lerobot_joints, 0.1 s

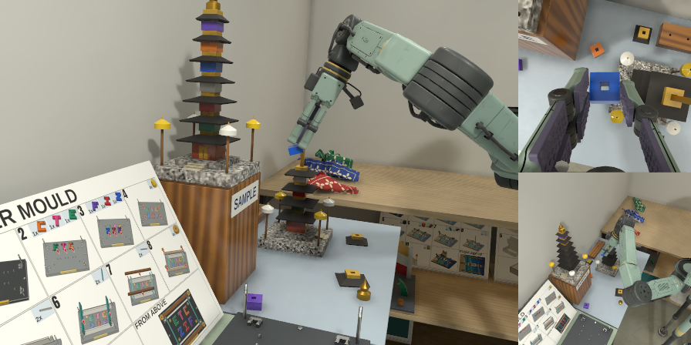R joints -70 110 63 118 84 96 106, 687 65 287, 40 15 -91, 36 -93 0, 31. Torso joints 608. Base. Camera 300 1048 427, 43 -88 -21, -89 -45 5
{"j1.pos": -69.6, "j2.pos": 110.1, "j3.pos": 63.3, "j4.pos": 117.7, "j5.pos": 83.8, "j6.pos": 95.9, "j7.pos": 106.5, "grip.pos": 26, "t1.pos": 608.3, "forward.pos": 0.0, "left.pos": 0.0, "turn_left.pos": 0.0}

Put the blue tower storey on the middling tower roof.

{"j1.pos": -64.7, "j2.pos": 112.9, "j3.pos": 59.9, "j4.pos": 113.2, "j5.pos": 80.9, "j6.pos": 96.7, "j7.pos": 112.4, "grip.pos": 18, "t1.pos": 608.3, "forward.pos": 0.1, "left.pos": 0.1, "turn_left.pos": 0.0}
